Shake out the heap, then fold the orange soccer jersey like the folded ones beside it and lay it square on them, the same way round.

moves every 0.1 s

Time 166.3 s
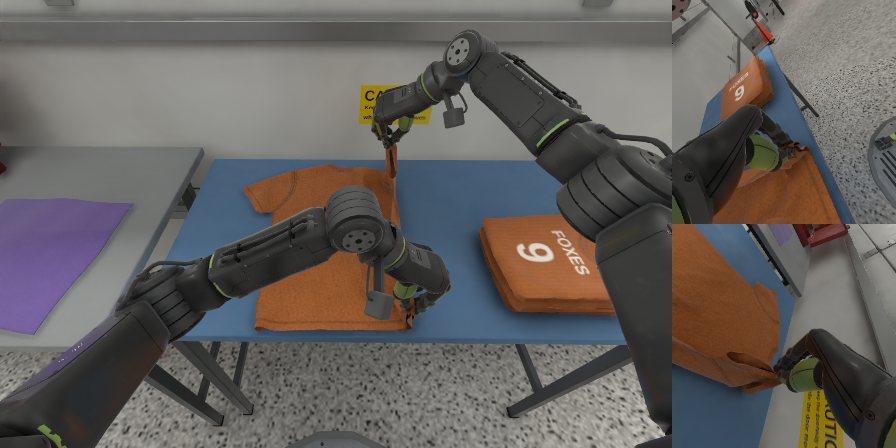C547 R529590396505594534401500515000t515542624i522549625m505551627r487547622l472549609e577555311 L532614310500600500400500497000t514463624i521448626m506448626r487453622l472451609e440596301 E500547

R480503500502498499500 L492500498
R480507501502498500500 L492501499
R479510501502498500500 L492502499
R479513500e487503503 L492502499
R478515500502498500500 L492502499
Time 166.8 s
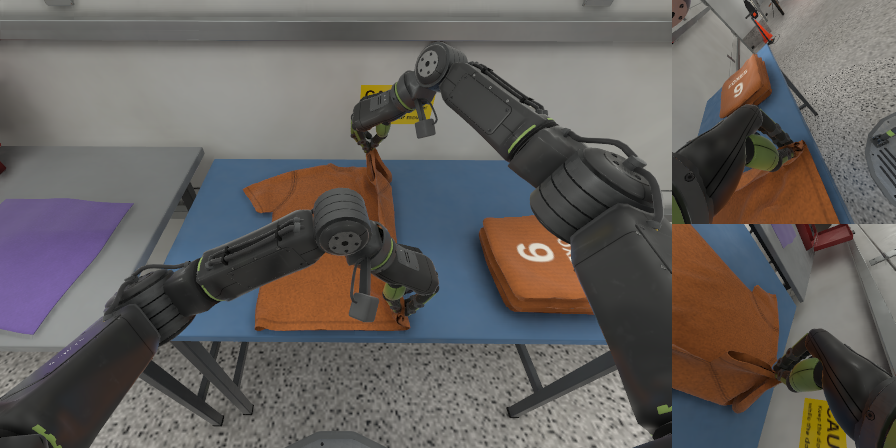C547 R518594397504593536401500512000t515542624i522549625m505551627r487547622l472549609e570556312 L528615310500600500400500497000t514463624i521448626m506448626r487453622l472451609e436597300 E500547

R479514500502498500500 L492503499
R479515500502498500500 L493503500
R481517500502498500500 L493503500
R483518500502498500500 L494503499
R483520499 L494504499
